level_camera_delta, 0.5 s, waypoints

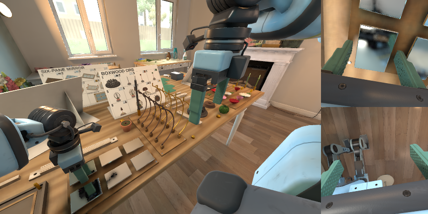R 112 131 228, 0 100 0, 71 0 71, 110. L -271 379 226, 0 100 0, 61 0 -79, 69. Base. Head -45 30. Camera 404, 0 50 87, 100 0 0

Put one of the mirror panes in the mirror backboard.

L500501500500500500460 E500500
